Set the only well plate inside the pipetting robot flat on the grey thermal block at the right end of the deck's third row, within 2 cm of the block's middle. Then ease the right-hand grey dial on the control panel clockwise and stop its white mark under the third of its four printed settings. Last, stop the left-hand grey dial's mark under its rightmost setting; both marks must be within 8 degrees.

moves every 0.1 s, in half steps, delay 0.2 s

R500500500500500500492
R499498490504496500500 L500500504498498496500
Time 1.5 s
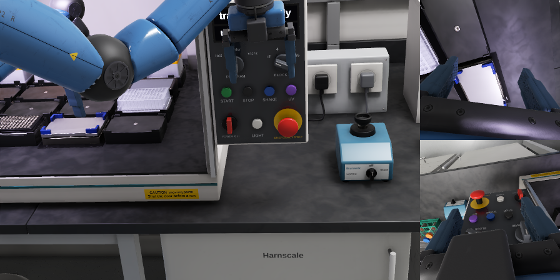C526 R516604520506599511401505509094e454576469 L424639586511599502443508418094e359601535

R497496476510490497485 L503500510498496492500
R496496468516476493500 L505500512495494488500
R498496468520458491492 L505498514495494484500
R503496474519442487500 L507498518493492482500
R503498484517432481493 L507500522493490480500
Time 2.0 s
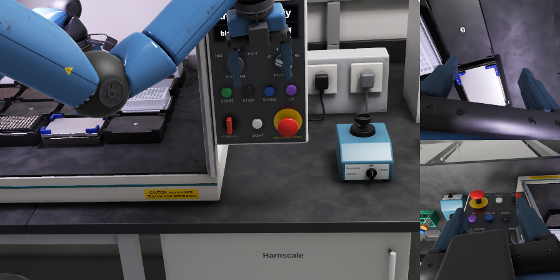C526 R516603514507597523401509491071e452582462 L425639589519598499447509416094e358601536

R506500492515428475500 L507500522493490480500
R506502498512428471492 L507500522493488480500
R506502500512428469500 L507498524493486478500
R506502502510428467493 L507498522493486478500
R506504502508432465500 L507498522493488480500
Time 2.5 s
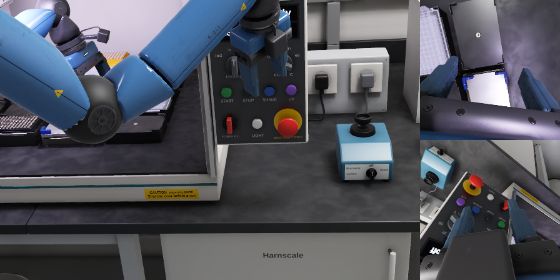C526 R517603512508592539427532440056e450586455 L427639594535593496457512410094e355601538

R506504502508434463492 L507500522493488480500
R506502502510436461500 L507498522493486480500
R506502504510436459497 L507498522491484480500
R506500504508438458500 L507498522491484480500
R506498502508440456500 L505498522493484482500
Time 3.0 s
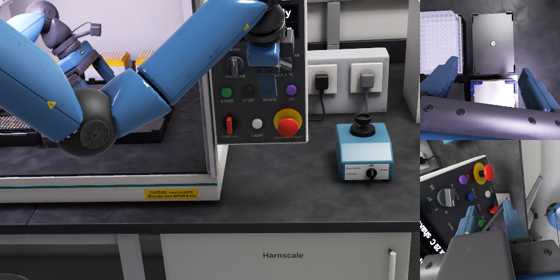C526 R519604512509584553490553416038e449589451 L429639601553585495471512405094e352601539

R508498502509442453500 L505498520493484482500
R508500502509442449500 L505498520493484482500
R506500502509444447500 L505500520493484482500
R506498502509448445500 L505498522493484482500
R506498504509452445500 L505496520493484484500
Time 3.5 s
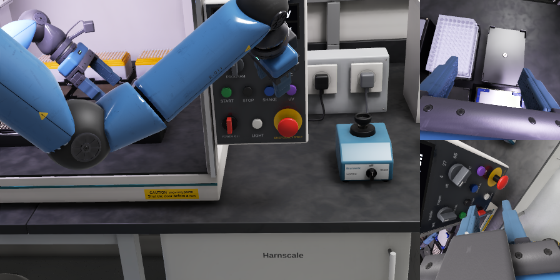C526 R521604513512575565558548434038e447592447 L431639606567574498488508401094e349602540

R508498504507454444500 L505498518495486484500
R508500502507456442500 L503498518495486486500
R508498502507458440500 L503498516495486488500
R506498502505466444500 L503498512495488490500
R504498500503474452500 L503498510495490490500
